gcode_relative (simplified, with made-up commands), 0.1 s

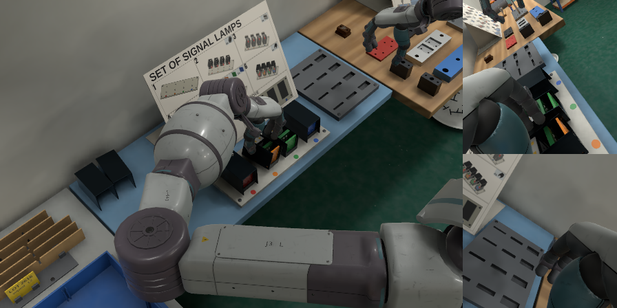R 592 -396 160, 0 0 -100, 100 -2 0, 62, tips 22 17 153, 30 99 154, 6 99 155. L 651 22 88, 0 0 -100, 1 100 0, 55, tips 21 -20 153, 30 -95 154, 6 -96 155. Base. Camera 62 722 1173, 44 -44 -78, -71 -71 0

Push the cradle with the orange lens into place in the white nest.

T1 G91 G1 X0.0 Y0.0 Z0.0 A0.0 B0.0 C0.0 S61.7
T2 G91 G1 X-0.3 Y0.2 Z-2.1
